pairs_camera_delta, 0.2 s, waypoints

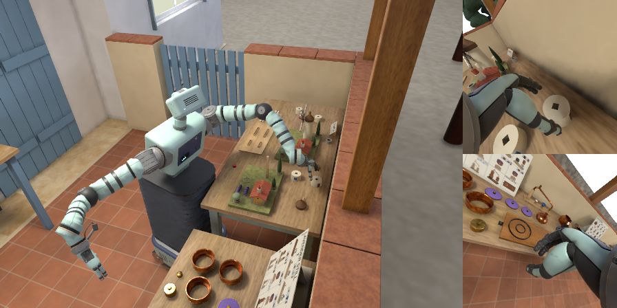R -490 444 1214, 10 77 63, 64 43 -64, 27, tips 13 19 104, 20 59 105, 5 59 105. L 448 108 1755, 37 84 38, -52 53 -67, 75, tips 12 5 104, 20 -83 106, 6 -82 105. Base. Camera 1231, -4 -80 -60

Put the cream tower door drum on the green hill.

R: position x=+0 y=-1 z=+0 rotation rx=-0.1 ry=+0.0 rz=+0.0 grip=+1 thumb thumb_x=+0 thumb_y=+0 thumb_z=+0 index index_x=+0 index_y=+0 index_z=+0 middle middle_x=+0 middle_y=+0 middle_z=+0 | L: position x=+1 y=+2 z=+2 rotation rx=-0.1 ry=+0.2 rz=+0.0 thumb thumb_x=+0 thumb_y=+0 thumb_z=+0 index index_x=+0 index_y=+0 index_z=+0 middle middle_x=+0 middle_y=+0 middle_z=+0 | base forward=+0 left=+0 turn_left=+0.0
